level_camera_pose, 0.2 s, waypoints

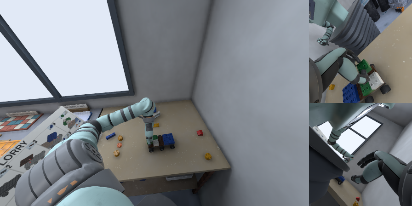R 183 466 -29, -44 50 74, -26 -87 43, 35, tips 13 16 104, 18 63 106, 4 64 105. L -57 535 328, 0 100 0, -15 0 99, 16, tips 14 -19 90, 14 -59 91, 5 -37 55. Base. Head 40 35. Camera 623, -3 63 78, 100 5 0
R546617243456550574474413543035t500500500i500500500m500500500 L486634332500600500485500599016t500500500i500500500m500500500 B500500500 E500500

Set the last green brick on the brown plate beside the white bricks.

R546617243456550574475413543035 L485634332500600500485500599001t500497499i500503499
